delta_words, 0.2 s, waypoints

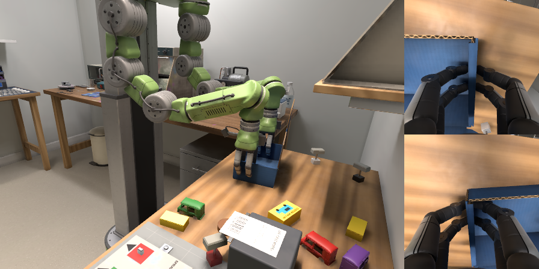R 156 380 699, 1 100 3, 42 -3 91, 3, tips 18 -12 145, 18 7 145, -18 8 145, -18 -11 146. L 266 386 879, 1 100 0, 40 -1 92, 10, tips 19 12 142, 18 -13 142, -18 -13 142, -18 12 143. Base. Camera 1199, 1 34 94, 100 -3 0

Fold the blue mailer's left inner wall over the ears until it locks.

R right 0 tipaway 0 close 3t500524486i500470482m501470483r501540470 L right 0 open 19t500511502i500489502m500489502r500512501 B500500500
